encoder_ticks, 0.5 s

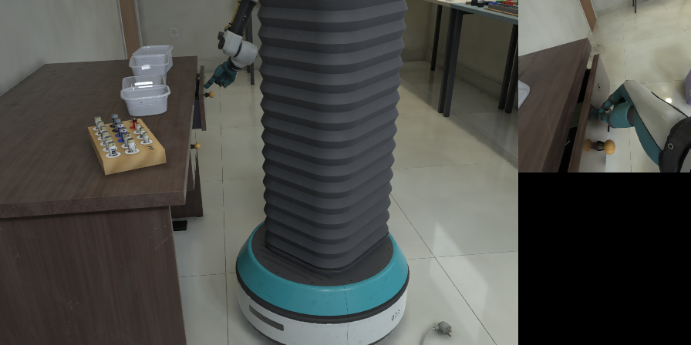R joints -44 34 62 143 40 39, -94 -613 657, 57 -51 -64, -77 -61 -20, 0, tips 12 42 125, 17 52 126, 7 44 66, -10 41 58, -22 40 53. Torso joints 422. Base. Camera 1106 797 1141, -65 -63 -42, -68 73 -3
1542,2435,2758,3673,2506,2492,0,12,42,125,17,52,126,7,44,66,-10,41,58,-22,40,53,422,0,0,2048

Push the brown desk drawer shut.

1599,2456,2703,3685,2483,2478,0,16,53,121,19,40,121,7,44,66,-10,42,58,-21,41,52,422,0,0,2048
